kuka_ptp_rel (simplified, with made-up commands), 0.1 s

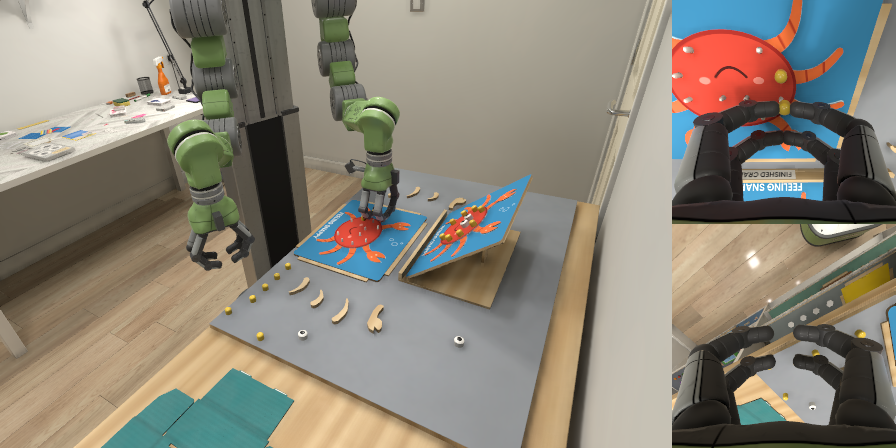R joints 30 -12 49 77 118 150 7, 419 -394 74, 0 0 -100, 16 99 0, 19, tips 18 -17 130, 18 17 130, -18 17 131, -18 -18 131. L joints -27 -1 44 62 130 133 87, 476 -2 40, 0 1 -100, -33 95 1, 8, tips 18 12 130, 18 -12 130, -18 -6 130, -18 5 131. Torso joints 749. Base. Camera 1124 -624 580, -68 51 -53, 63 78 -6

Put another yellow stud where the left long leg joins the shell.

L: PTP_REL {A1 0.02, A2 0.04, A3 -0.22, A4 -0.01, A5 0.21, A6 -0.32, A7 0.19}
L: GRIP(0.0)
